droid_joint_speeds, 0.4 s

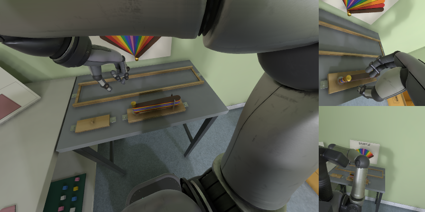R joints 163 9 62 94 -52 -103 115, 376 4 192, 0 0 -100, 57 -82 0, 26, tips 12 20 104, 20 58 105, 5 59 106, -9 34 55. Torso joints 524. Base. Camera 121 -26 390, 58 -21 -79, -34 -94 0

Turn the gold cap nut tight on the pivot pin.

done
